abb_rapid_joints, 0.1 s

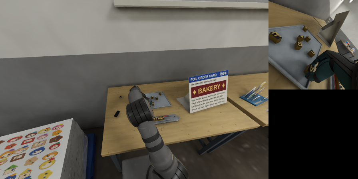R joints -34 39 -37 91 -17 62 105, 510 -56 28, 0 0 -100, -6 -100 0, 13, tips 13 22 104, 13 58 105, 5 36 62. Torso joints 462. Base. Camera 24 144 626, 76 -14 -63, -18 -98 0
MoveAbsJ [-33.9,38.7,-36.6,91.2,-16.8,61.8,105.3], vmax, fine, tool0;
g_MoveTo 12.7;
Set_thumb [12.9,21.7,104.3];
Set_index [12.8,57.6,105.3];
Set_middle [5.4,36.3,62.3];
Set_torso [462.4];
Set_base [0.0,0.0,0.0];

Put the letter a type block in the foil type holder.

g_MoveTo 0.0;
Set_thumb [12.8,29.4,102.5];
Set_index [13.5,49.3,103.6];
Set_middle [5.4,36.3,60.3];
